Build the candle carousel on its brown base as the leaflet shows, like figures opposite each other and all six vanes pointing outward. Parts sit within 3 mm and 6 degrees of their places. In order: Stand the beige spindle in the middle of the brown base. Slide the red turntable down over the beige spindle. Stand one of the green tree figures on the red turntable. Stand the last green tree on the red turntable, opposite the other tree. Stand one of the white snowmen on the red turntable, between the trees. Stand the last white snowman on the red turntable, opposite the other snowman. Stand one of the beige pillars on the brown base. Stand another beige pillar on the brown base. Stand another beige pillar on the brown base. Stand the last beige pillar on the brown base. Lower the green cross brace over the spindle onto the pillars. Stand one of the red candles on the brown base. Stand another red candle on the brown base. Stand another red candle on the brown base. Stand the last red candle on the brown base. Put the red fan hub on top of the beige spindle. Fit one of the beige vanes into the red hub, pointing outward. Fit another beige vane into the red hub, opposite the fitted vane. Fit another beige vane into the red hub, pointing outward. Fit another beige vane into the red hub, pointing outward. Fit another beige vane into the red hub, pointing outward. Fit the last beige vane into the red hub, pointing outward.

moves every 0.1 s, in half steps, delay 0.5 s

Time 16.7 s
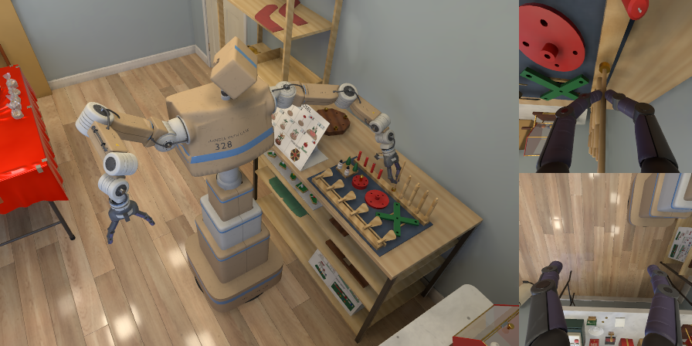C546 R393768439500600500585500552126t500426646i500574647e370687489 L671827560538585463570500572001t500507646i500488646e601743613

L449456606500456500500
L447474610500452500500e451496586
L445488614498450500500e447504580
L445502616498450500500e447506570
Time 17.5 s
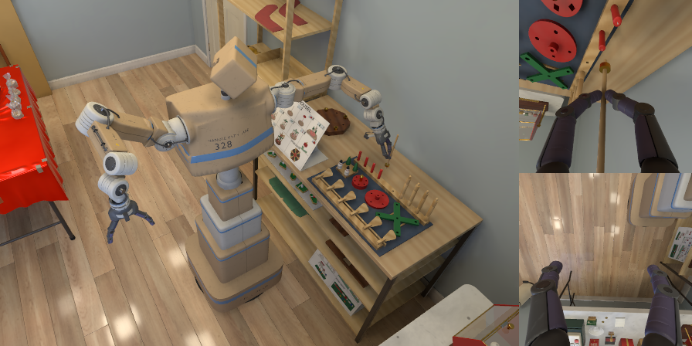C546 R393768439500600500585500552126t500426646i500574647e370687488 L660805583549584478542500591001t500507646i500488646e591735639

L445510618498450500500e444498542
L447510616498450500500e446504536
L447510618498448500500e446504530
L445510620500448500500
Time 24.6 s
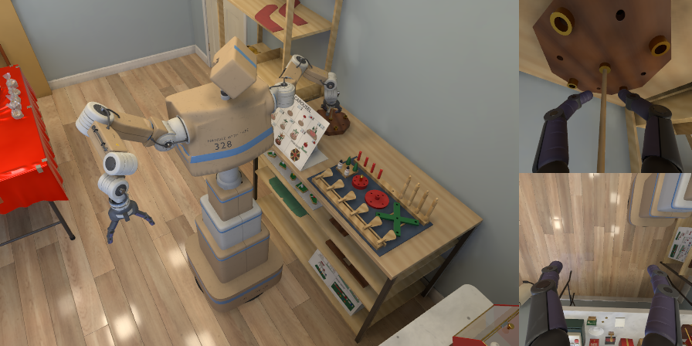C546 R393768439500600500585500552126t500426646i500574647e371687488 L611829699522584549406505533038t500527646i500473647e549741670

L518464452500520500500
L534468436502532500500
L547478420502544500500
L555486404502556500500
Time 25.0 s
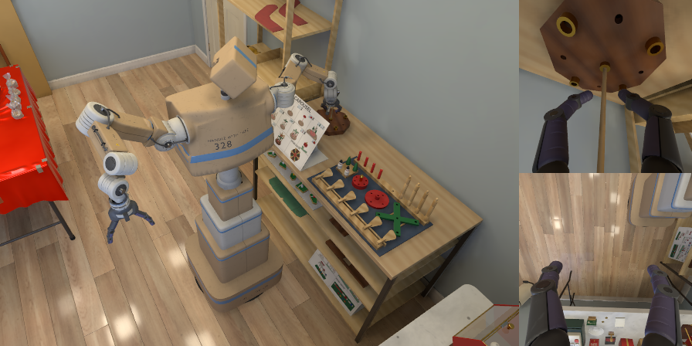C546 R393768439500600500585500552126t500426646i500574647e371687488 L610825697522584549406505534038t500527646i500473647e548739670

L553490394502562500500e514500498
L547494386502566500500e512506498
L539496386502566500500e512506498
L531500384502566500500e514506496
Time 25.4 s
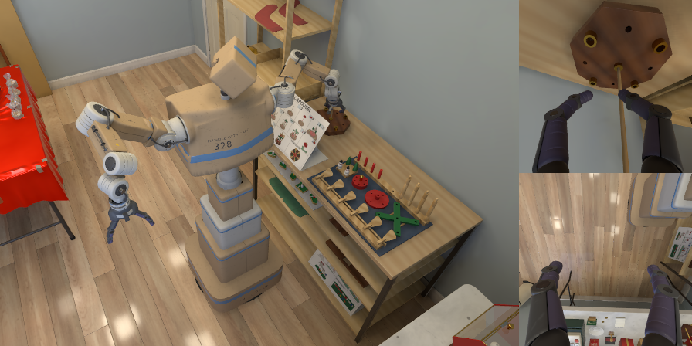C546 R393768439500600500585500552126t500426646i500574647e371687488 L615818686530584545413505549038t500527646i500473647e548735670

L527502382502568500500e518506496
L525504382500568500500e520510494
L523504384500566500500e526510490
L523508380500566500500e536514484
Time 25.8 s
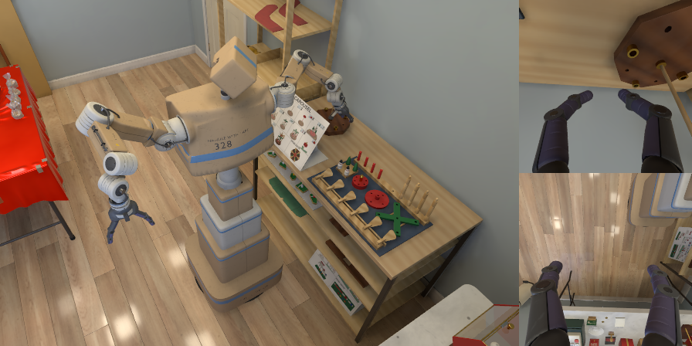C546 R393768439500600500585500552126t500426646i500574647e371687488 L626817663547583530442503582038t500527646i500473647e551734669

L521512382502566500500e546510478
L521514384500566502500e552512472
L523514382500566502500
L523514384500564500500
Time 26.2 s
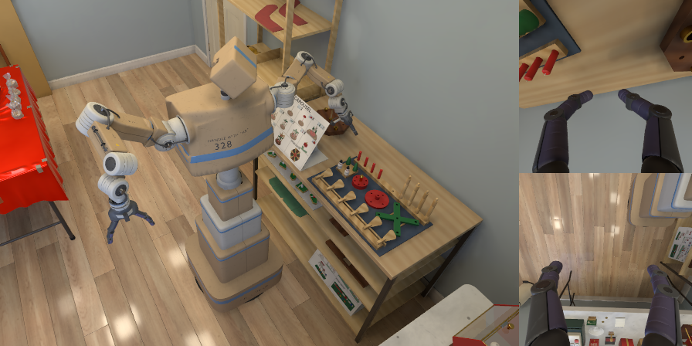C546 R393768439500600500585500552126t500426646i500574647e371687488 L632818638555583507486501599038t500527646i500473647e556735668

L521516384500564500500
L523520382500566500500
L523522386500564502500
L523524386500564502500
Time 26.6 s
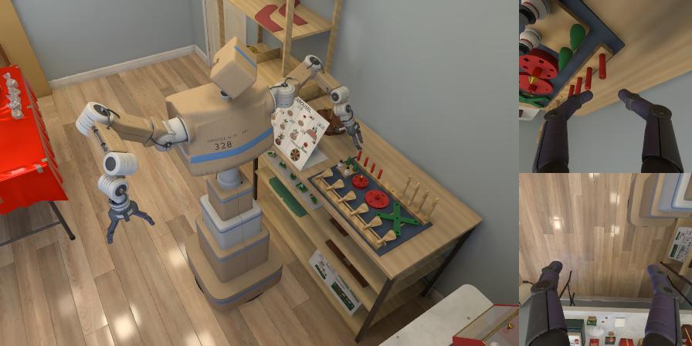C546 R393768439500600500585500552126t500426646i500574647e371687488 L637821613552584482533500595038t500527646i500473647e565738663

L525526386500562500500
L525528392502560500500
L521528406500552500500
L515526422500542500500
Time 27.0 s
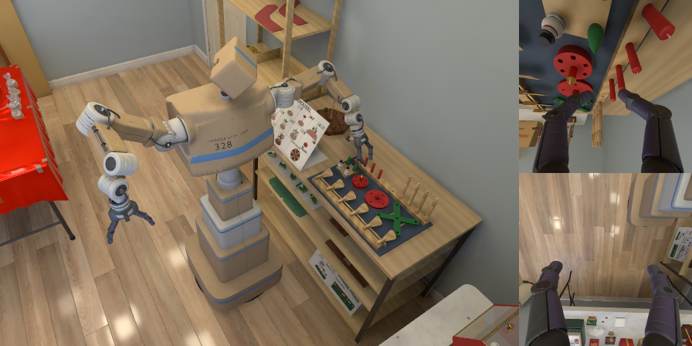C546 R393768439500600500585500552126t500426646i500574647e371687488 L642825588538584462571500570038t500527646i500473647e580738652

L510518448500528500500
L504508472500516498500
L502502488
L500500496500502500500
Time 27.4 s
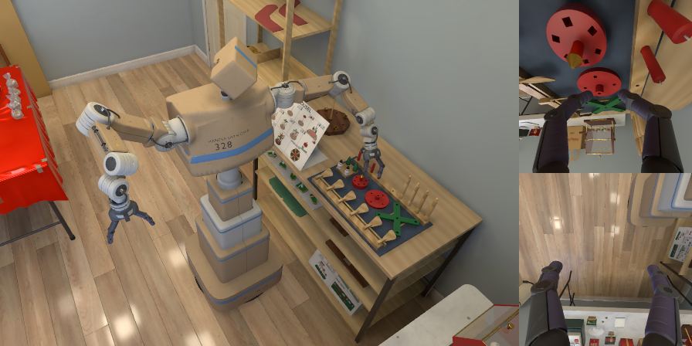C546 R393768439500600500585500552126t500426646i500574647e371687488 L647832565518585450594500533038t500527646i500473647e595739631

hold
hold
hold
hold
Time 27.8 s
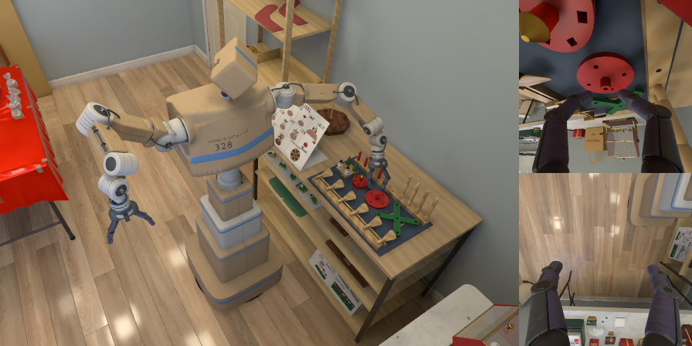C546 R393768439500600500585500552126t500426646i500574647e370687489 L648836555508585447599500515038t500527646i500473647e600743615

hold
hold
hold
hold
hold
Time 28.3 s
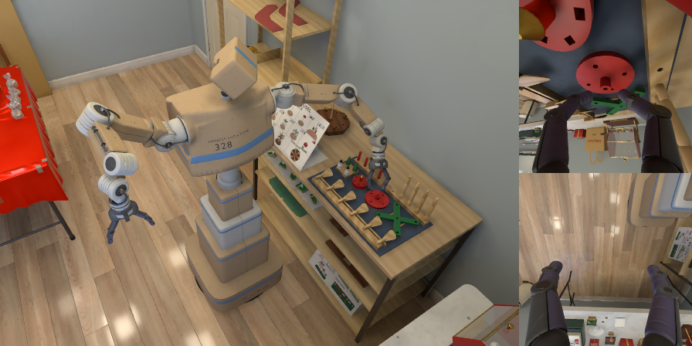C546 R393768439500600500585500552126t500426646i500574647e370687489 L649836554507585447599501515038t500527646i500473647e601743614

L496496502
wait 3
L498502498
L498508494
L500518486
L500524484
L500528482
L500524484
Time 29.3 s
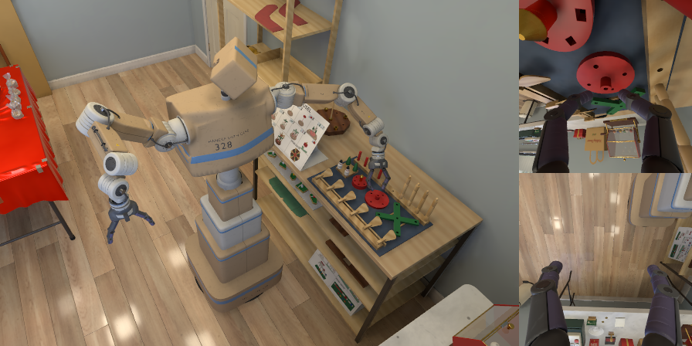C546 R393768439500600500585500552126t500426646i500574647e370687489 L649836554507585447599501515038t500527646i500473647e601743614

L500518488
L500510492
hold
L498498500
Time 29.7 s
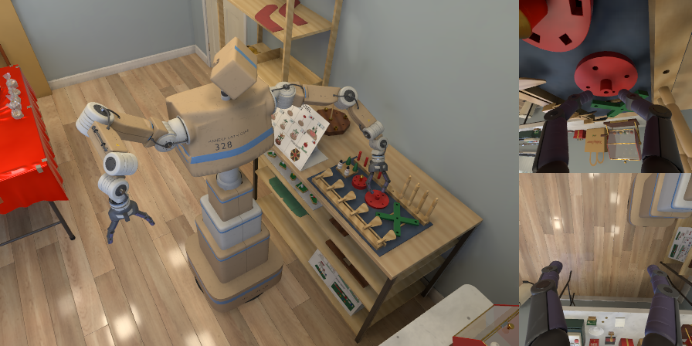C546 R393768439500600500585500552126t500426646i500574647e370687489 L649840552507585447599501515038t500527646i500473647e601746610

hold
hold
Lt500495500i500505500
hold
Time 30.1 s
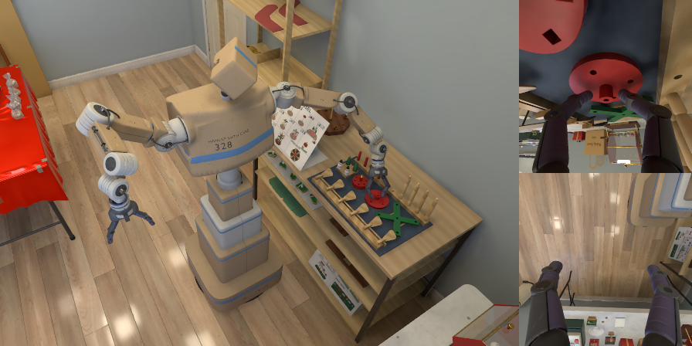C546 R393768439500600500585500552126t500426646i500574647e370687489 L649844549507585447599501515038t500527646i500473647e601750606

Lt500495500i500505500
Lt500495500i500505500
Lt500495500i500505500
Lt500495500i500505500
Lt500495500i500505500
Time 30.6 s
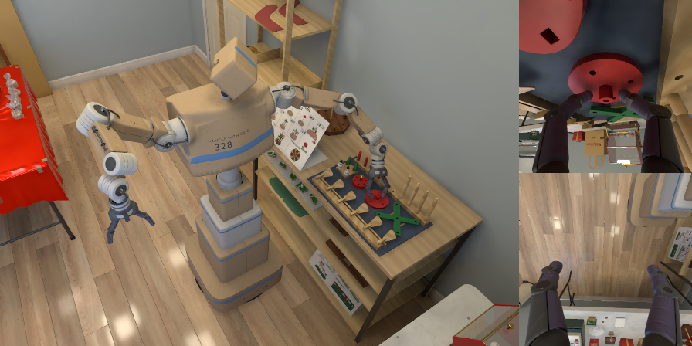C546 R393768439500600500585500552126t500426646i500574647e370687489 L649844549507585447599501515036t500527646i500474647e601750606

Lt500501500i500505500
Lt500499500i500501500
Lt500493497i500509496
Lt500486495i500517493
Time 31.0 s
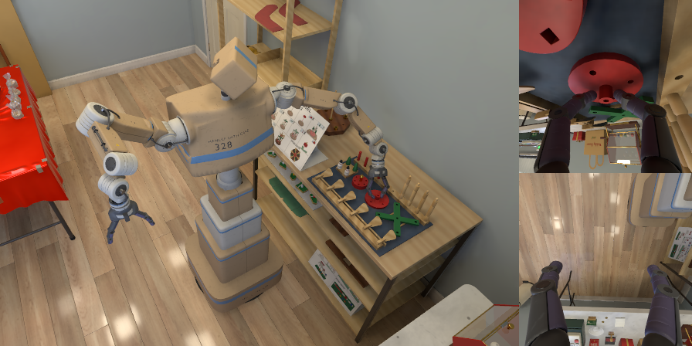C546 R393768439500600500585500552126t500426646i500574647e370687489 L649844549507585447599501515023t500520646i500480647e601750606

Lt500482492i500523489
Lt500484493
Lt500484493i500523489
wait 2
L498490500
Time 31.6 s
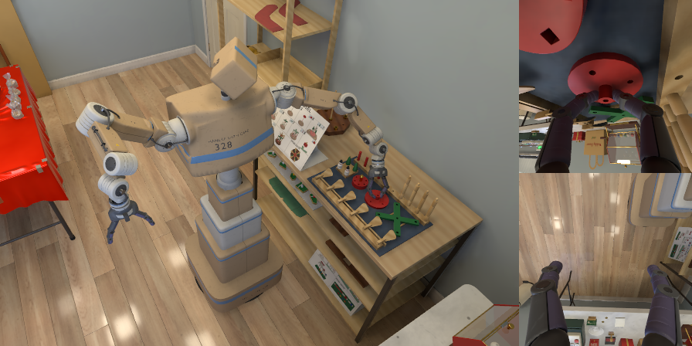C546 R393768439500600500585500552126t500426646i500574647e370687489 L649844549507585447599501515015t500516646i500484646e601750606

L498482502
L496466508500498500500
L494450516500494500500
L490432534500484500500
L482420552500474500500
L475418574500462500500
L471422592500450500500
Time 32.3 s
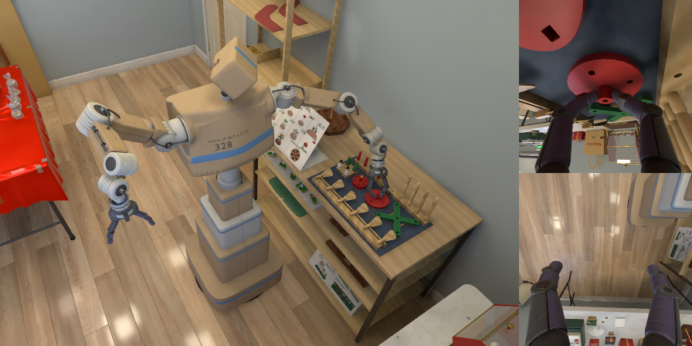C546 R393768439500600500585500552126t500426646i500574647e370687489 L649843549507585447599501515014t500516645i500484646e601749606

L469438606500444500500
L467448614500440502500e427504607
L465454620500436502500e421512597
L465456622500434500500
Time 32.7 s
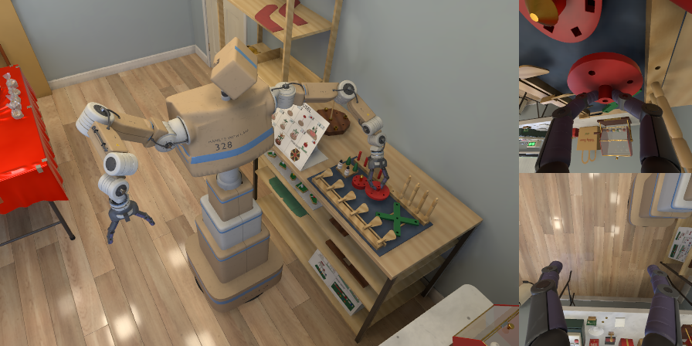C546 R393768439500600500585500552126t500426646i500574647e370687489 L648831555513585448597500525014t500516645i500485646e599741620

L467460620500434500500
L467458620500434500500
L467456622500434502500
L467456620500436502500e440486536
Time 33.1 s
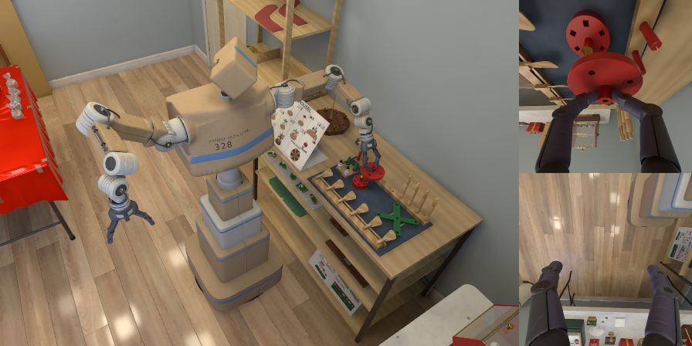C546 R393768439500600500585500552126t500426646i500574647e370687489 L642818576532585457580500559014t500515645i500485646e587738645

L469456620500434500500e448482530
L469458618500434500500e458460520
L469456624502432500500e462434514
L469452624500432500500e468414504
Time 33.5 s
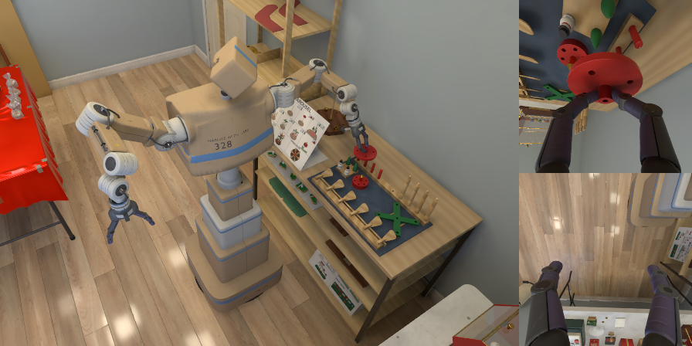C546 R393768439500600500585500552126t500426646i500574647e370687488 L636810601548584476545500589014t500515645i500485646e570739660

L471452620500434500500e470408498
L469454620500434500500e470420494
L471454620500434500500e478428488
L469454622500434500500e484436484
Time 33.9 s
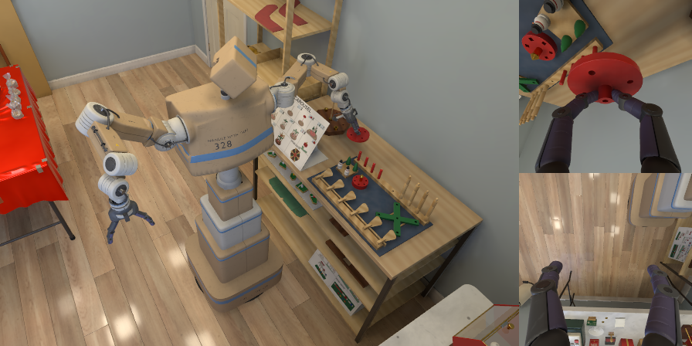C546 R393768439500600500585500552126t500426646i500574647e371687488 L630802625554584498502501600014t500516645i500485646e558735667

L471456622502434500500e492434478
L473462618502436500500e502454480
L473472618500436500500e510470484
L473482612500438500500e520476482
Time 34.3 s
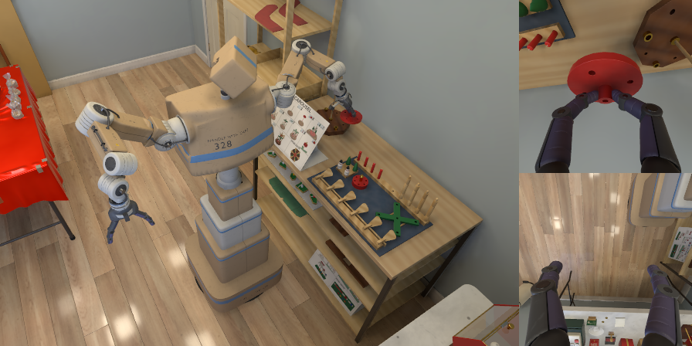C546 R393768439500600500585500552126t500426646i500574647e371686488 L623793650549584522457501590014t500515645i500485646e551718668

L477494596502448500500e526486484
L481500576502460500500e526500490
L488502548500474500500
L492502526500486500500
